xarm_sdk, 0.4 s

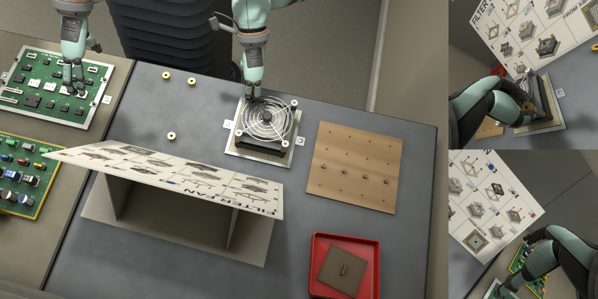R 461 16 245, 0 0 -100, 100 0 0, 81, tips 13 -10 103, 18 89 104, 3 90 105. L 336 312 98, 0 1 -100, -91 -41 -1, 13, tips 15 -26 105, 20 -52 105, 5 -51 105. Base. Camera 841 386 933, -38 -10 -92, -25 97 0
right.set_servo_cartesian([460.9, 16.5, 244.9, -180.0, 0.1, 89.9])
right.set_gripper_position(850)
right.move_thumb(12.6, -10.3, 103.3)
right.move_index(17.8, 89.0, 104.3)
right.move_middle(3.4, 89.6, 105.3)
left.set_servo_cartesian([336.3, 312.0, 97.9, -179.7, 0.5, -65.8])
left.set_gripper_position(134)
left.move_thumb(14.9, -25.8, 104.5)
left.move_index(20.5, -51.5, 105.2)
left.move_middle(4.6, -50.8, 105.2)
base.move(0.0, 0.0, 0.0)

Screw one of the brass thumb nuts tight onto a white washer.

right.set_servo_cartesian([462.2, 15.7, 244.3, -179.9, 0.0, 89.9])
left.set_servo_cartesian([335.4, 310.2, 96.2, -180.1, -0.1, -119.9])
left.set_gripper_position(3)
left.move_thumb(12.7, -33.6, 102.6)
left.move_index(19.8, -48.7, 104.3)
left.move_middle(4.6, -47.4, 103.9)
base.move(0.0, -0.1, 0.0)
